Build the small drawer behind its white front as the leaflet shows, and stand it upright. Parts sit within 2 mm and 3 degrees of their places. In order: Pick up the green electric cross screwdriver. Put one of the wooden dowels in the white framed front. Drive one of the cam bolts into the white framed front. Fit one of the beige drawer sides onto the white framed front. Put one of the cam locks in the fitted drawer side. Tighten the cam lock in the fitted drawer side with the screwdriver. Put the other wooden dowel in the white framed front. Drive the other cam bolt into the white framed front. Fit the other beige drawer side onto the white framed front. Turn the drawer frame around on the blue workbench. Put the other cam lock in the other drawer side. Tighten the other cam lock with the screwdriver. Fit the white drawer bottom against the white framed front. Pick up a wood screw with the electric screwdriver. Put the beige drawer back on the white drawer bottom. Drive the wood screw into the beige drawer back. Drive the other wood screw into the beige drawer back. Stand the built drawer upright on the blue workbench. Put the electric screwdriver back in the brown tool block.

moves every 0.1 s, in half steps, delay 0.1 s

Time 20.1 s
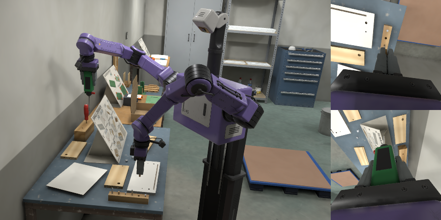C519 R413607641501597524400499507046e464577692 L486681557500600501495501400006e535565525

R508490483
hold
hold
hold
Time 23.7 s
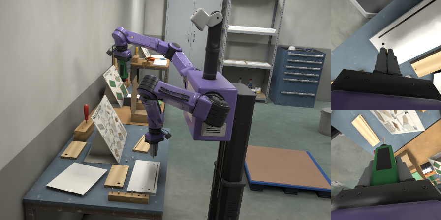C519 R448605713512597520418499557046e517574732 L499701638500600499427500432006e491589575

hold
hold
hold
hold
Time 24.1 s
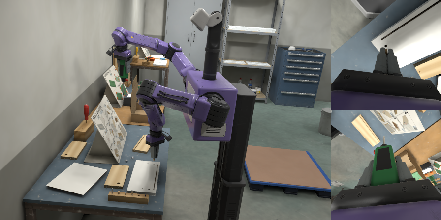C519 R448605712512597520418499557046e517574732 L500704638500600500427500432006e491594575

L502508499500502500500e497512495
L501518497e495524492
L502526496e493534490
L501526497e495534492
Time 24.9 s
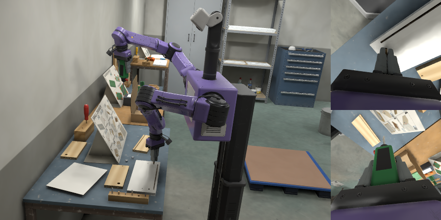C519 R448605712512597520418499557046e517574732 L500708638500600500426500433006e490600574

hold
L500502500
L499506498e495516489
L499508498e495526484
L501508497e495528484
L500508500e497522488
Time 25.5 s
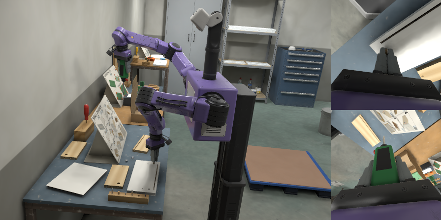C519 R448605712512597520418499557046e517574732 L500709638500600500426500433006e489602573

L500508500e497526488
L500510500e498526489
L500510500e497528485
L500512500e498528487
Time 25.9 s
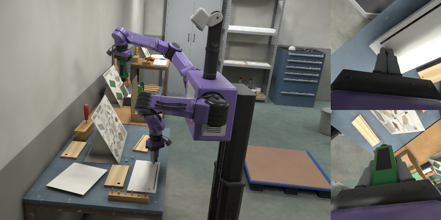C519 R448605712512597520418499557046e517574732 L500710638500600500426500433006e489606571

L500514500e500530488
L502514499e500528488
L502516499e501528490
hold
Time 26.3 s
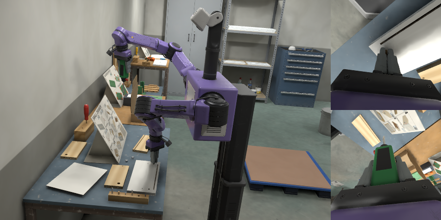C519 R448605712512597520418499557046e517574732 L500711638500600500426500433006e488610569

hold
hold
hold
L500504500
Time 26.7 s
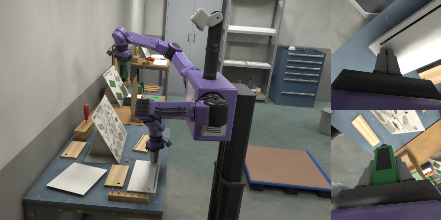C519 R448605712512597520418499557046e517574732 L500712638500600500426500433006e488611568

L500496500502500499516
hold
hold
L502498499500500500500
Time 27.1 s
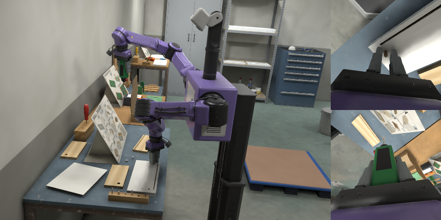C519 R448605712512597520418499557046e517574732 L500712638500600500426500433022e488612568

hold
hold
L499494498
L498472497
L495444489
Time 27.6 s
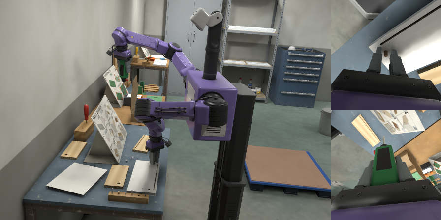C519 R448605712512597520418499557046e517574732 L500712638500600500426500433022e488611568

L486422461e484440451
R503498491500502500500 L477414429e483434420
R511510455500508500500e495500496 L467416402e486432392
R518524411500516500500e486498493 L463418388e494432382
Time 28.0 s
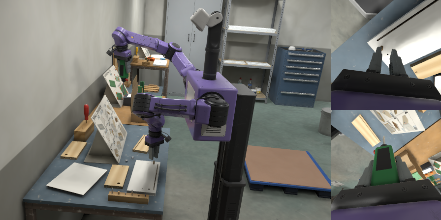C519 R448605712512597520418499557046e517574731 L498701633500600500426500433022e486603562

R526538375498522501500e476502489 L462420384e505434377
R529540362498524501500 L462420384e516436375
R529542359497526502500 L462420384e528440374
R530542360497526502500 L460420385e538446372
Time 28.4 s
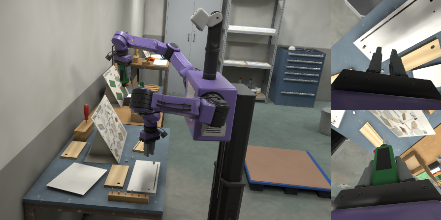C519 R451610696514597518424498565046e513574730 L492688616500600501426500433022e486592542

R530544360497526502500 L461420387e548452376
R532544359498526501500 L460420385e558456381
R532544359497526499500 L460420385e566462385
R532544359497526499500 L462420384e575468391
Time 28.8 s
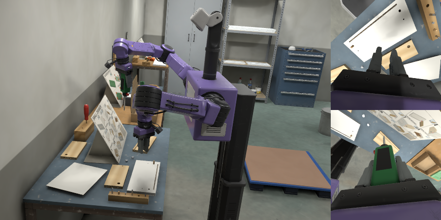C519 R456617674515598516434498575046e505577726 L486675598500600501426500433022e493584521

R532542359497526499500 L460420385e579476398
R530544360497526499500 L460420385e583482407
R530542360497528499500 L460420385e584488416
R530544360498528501500 L462420384e583492426
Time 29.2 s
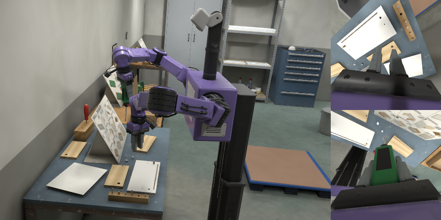C519 R461625652518598513445499584046e493581716 L479662579500600501426500433022e506580504

R531542358498526501500 L462420384e581496435
R529544359498526501500 L460420385e576500445
R529544359497526499500 L460420385e570502454
R530544360497526499500 L460420385e563506461
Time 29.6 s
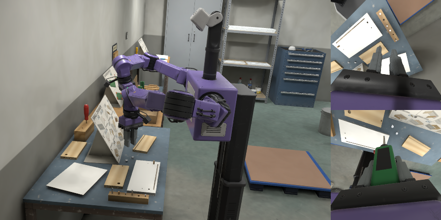C519 R465632629519598510458498591046e483587703 L473649561500600501426500433022e519579492

R530544360497526499500 L460420385
R530544360497526499500 L460420385
R530542360497528499500 L460420385
R530542360499528498500 L460418385
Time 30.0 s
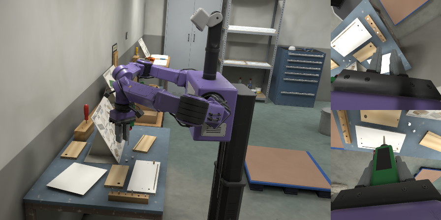C519 R470639607521598507472499596046e476593685 L466636543500600501426501433022e529580486

R530544360499526498500 L460418385
R530544360499526498500 L464424390
R529544359499526498500 L473446419
R530544360499526498500 L486470454
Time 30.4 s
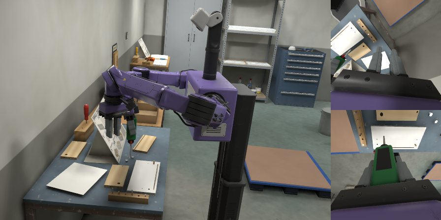C519 R475647585523597504486499599046e474600666 L460623524500600501426501433022e534578485

R529546369499524498500
R524550384498522501500
R517556420498516501500
R509560456
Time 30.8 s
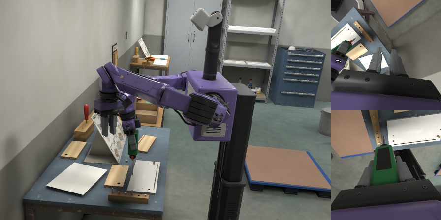C519 R479654563525597501500499600046e479605646 L458619519500600501426501433022e534578485

R503546483
hold
hold
hold
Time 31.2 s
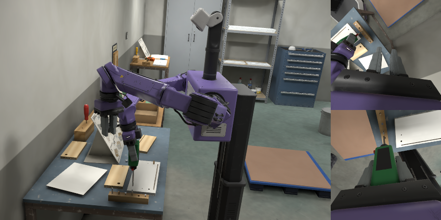C519 R480662557524597499504500600046e481610641 L458620519500600500426500433022e534578485

hold
hold
hold
R499498503 L499498503
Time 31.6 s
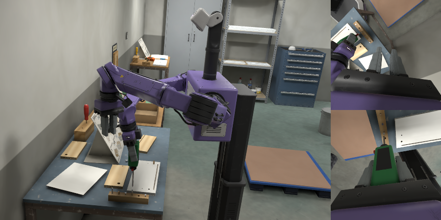C519 R480663557524597499504500600046e481610641 L458620519500600500426500433022e534578485

R501498504 L498498504
hold
hold
hold
hold
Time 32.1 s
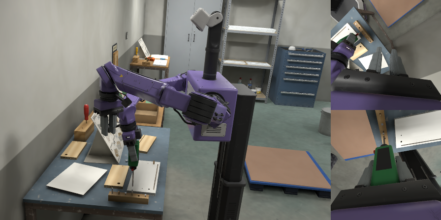C519 R480663558524597499504500600046e481610641 L458619519500600500426500433022e534577485

R500506500
R500512500
R499518498
R499518498
hold
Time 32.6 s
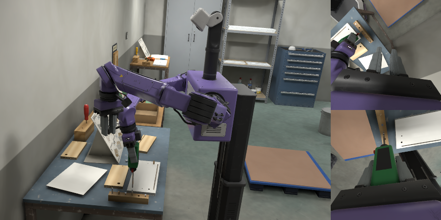C519 R480665558524597499504500600046e481611641 L458619519500600500426500433022e533577485

R500506500
hold
hold
L501500502
hold
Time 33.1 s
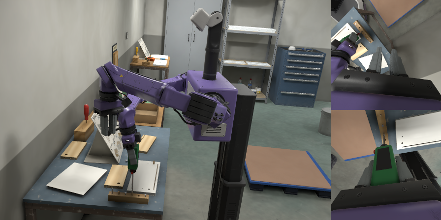C519 R480666557524597499504500600046e482612640 L458619519500600500426500433022e534577485

R501500502
R501502502
R503506501
R502508499
R502508499
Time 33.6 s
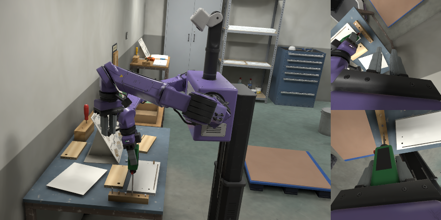C519 R480667558524597499504500600046e482612641 L458619519500600500426500433022e534577485

hold
hold
hold
hold
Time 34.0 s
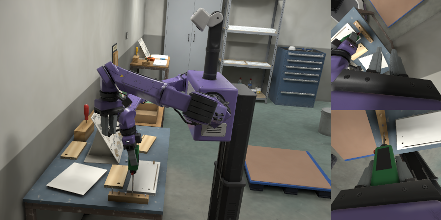C519 R480667557524597499504500600046e482612640 L458619519500600500426500433022e534577485

hold
R499500503
R501490502
R501480502
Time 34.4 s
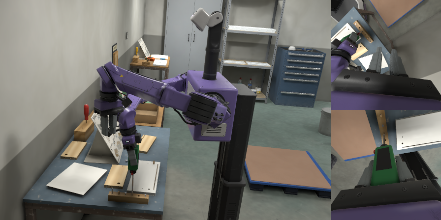C519 R480667557524597499504500600046e482612640 L458619519500600500426500433022e534577485

R500468500
R500456500
R500446500
R501450502
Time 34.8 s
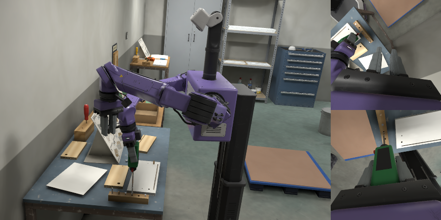C519 R480663557524597499504500600046e481610641 L458619519500600500426500433022e533577485

R500466500
hold
hold
hold
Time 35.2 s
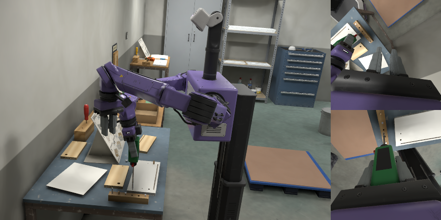C519 R480658557524597499504500600046e481607641 L458619519500600500426500433022e533577485

R507496548500492500500
R515496596498484501500
R522494639498476501500
R524494654500474500500
R525494656502472499500
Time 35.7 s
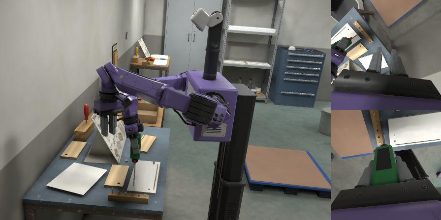C519 R482657568523597500497501600046e477608652 L458620518500600501426500433022e534577485

R526494653503472501500
R527494650503472501500
R527494650502472499500
R526494653502472499500
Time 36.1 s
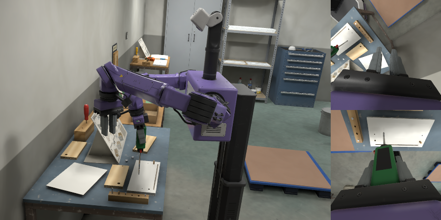C519 R486657593522597503482501598046e474607675 L458619519500600500426500433022e533577485

R525494656502472499500
R525494656502472499500
R525496651502472499500e556482636
R524504639502474499500e563488626
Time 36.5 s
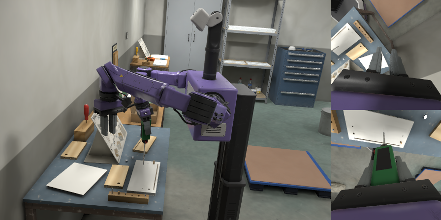C519 R490656617521598507467501594046e479604697 L458619519500600500426500433022e534577485

R522514622502478499500
R515534586502484499500
R509548547
R504542517
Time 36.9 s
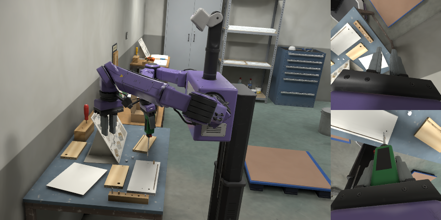C519 R493658638520597509455501590046e489602716 L458619519500600500426500433022e534577485

hold
hold
R500500500
hold
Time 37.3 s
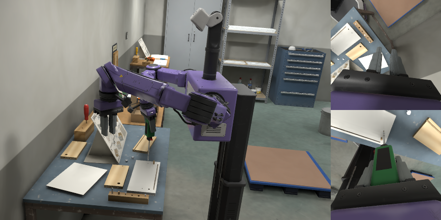C519 R493664639521597510454500589046e490604717 L458620519500600500426500433022e534577485

hold
R500506500
R500512500
R500518500
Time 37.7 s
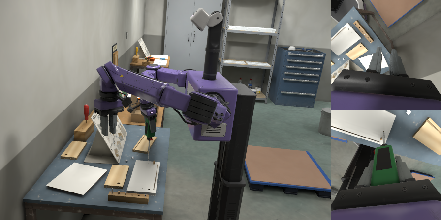C519 R494664640521597510454500589046e490604717 L458619519500600500426500433022e534577485

R501518502
R501514502
hold
hold
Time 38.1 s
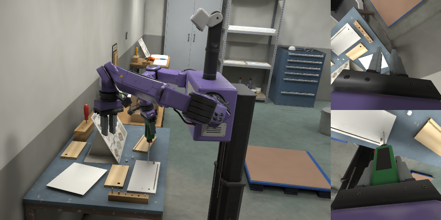C519 R494667640521597510454500589046e490606717 L458619519500600500426500433022e534577485

hold
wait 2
R501498497
hold
R501496497
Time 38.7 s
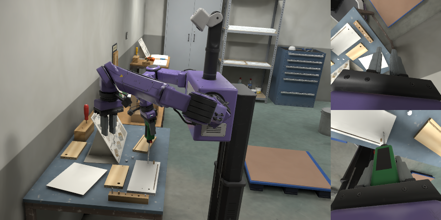C519 R494668640521597510454500589046e490606717 L458619519500600500426500433022e534577485

hold
hold
R500498500
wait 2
R500500500
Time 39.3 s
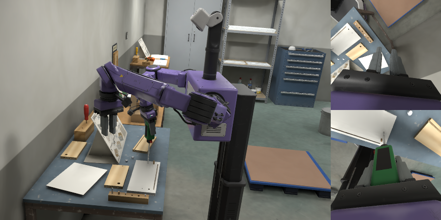C519 R494668639521597510454500589046e490606717 L458619519500600500426500433022e534577485

R500502500
hold
R500502500
R500502500
R500504500
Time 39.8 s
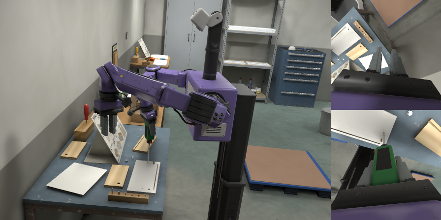C519 R493668640521597510454500589046e490606717 L458619519500600500426500433022e534577485

hold
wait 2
R501502502
R501504502
R500508500
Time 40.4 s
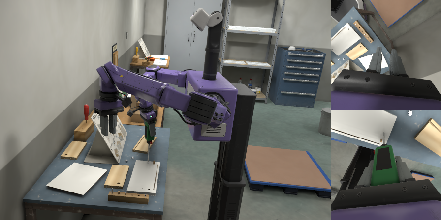C519 R493669640521597510454500589046e490606717 L458619519500600500426500433022e534577485

R500512500
R500514500
R501518502
hold
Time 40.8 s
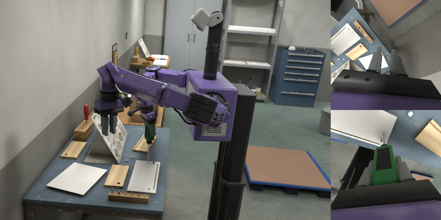C519 R493669639520597510454500589046e490606717 L458619519500600500426500433022e534577485

R499520503
hold
R498522501
R498522501
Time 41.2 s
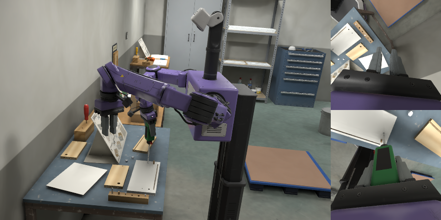C519 R494669639520597511453500588046e490607717 L458619519500600500426500433022e534577485

R498522501
R499522503
R499522503
R499524503
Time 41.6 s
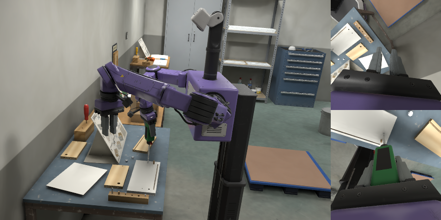C519 R494670639520597511453500588046e489607716 L458619519500600500426500433022e534577485

hold
R498524501
R498524501
R498524501
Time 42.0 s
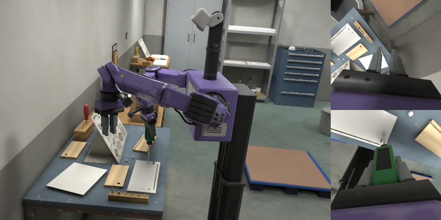C519 R494670639520597511453500588046e490607717 L458619519500600500426500433022e534577485

R498524501
hold
hold
hold
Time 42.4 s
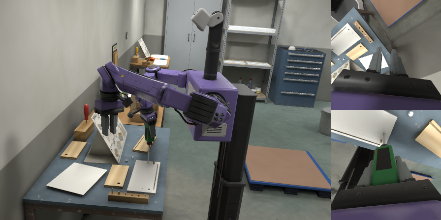C519 R494671639520597511453500588046e489607716 L458619519500600500426500433022e534577485

hold
hold
R499522503
hold
hold
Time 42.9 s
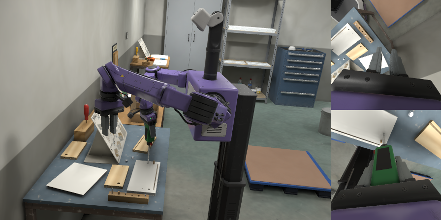C519 R494671639520597511452500588046e489607716 L458619519500600500426500433022e534577485

hold
hold
hold
hold
R498524501
hold
R498522501
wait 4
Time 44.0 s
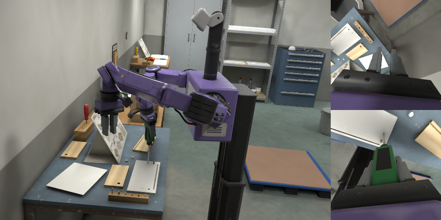C519 R494671639520597512452499588046e489607716 L458619519500600500426500433022e534577485

hold
hold
hold
R498524501
hold
hold
R499522503
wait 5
R498524501
hold
hold
R498522501
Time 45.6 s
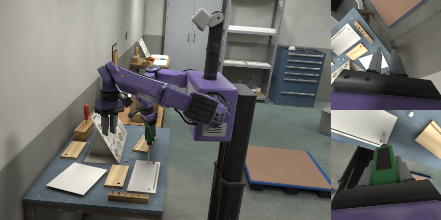C519 R494671639520597512452499588046e489607716 L458619519500600500426500433022e534577485

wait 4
R499524503
hold
hold
R498496501 L495530532494508499500e482508505
R495466503 L492560565489518498540
R488436510 L492586594486526497540
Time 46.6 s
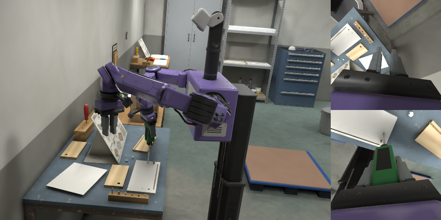C519 R494671639520597511453500588046e489607716 L458621521500600499425500434022e533577485

R474408522497502502500 L493592603484528498540
R457402540497500507500 L499594604486528500532
R439402557497500509500 L500594603486526500500e426502544
R424402567497500509500 L499596604487526499500e420510550
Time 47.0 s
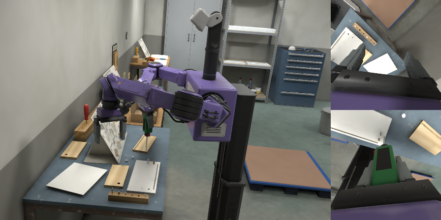C519 R489657643519598509454501589046e492601720 L457636537501599490416495446094e524577490

R416404572496500508500 L494596604486528497500e415512560
R412404574494500509500 L494596604486528497500e411516573
R414404573495500511500 L496596603486528497500e413522579
R417402574495500511500 L498594602486526497500e414528588
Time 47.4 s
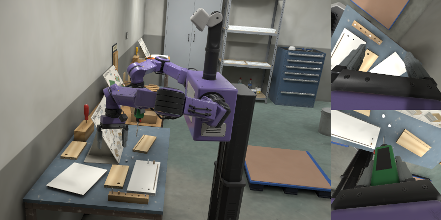C519 R476642655514599506454501589046e501594728 L456651553501598482409493460094e511579499

R417402574495500511500 L498594602485526495500e418534594
R414402573495500511500 L496594603485526495500
R414402573497500509500 L496596603485528495500
R414402573497500509500 L494596604487528494500
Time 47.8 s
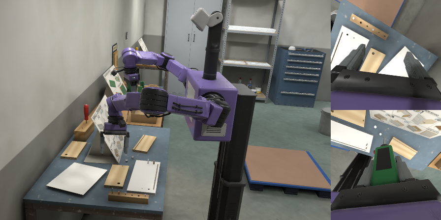C519 R463626667509600502454502589046e507589731 L455666570501596473404493474094e497583514

R414402573497500509500 L496596603486528493500e448564621
R416402572496500512500 L496594603486526493500e458570626
R419406570496500512500 L498594602486526493500e469580628
R442432550 L496594603486526493500e481580632
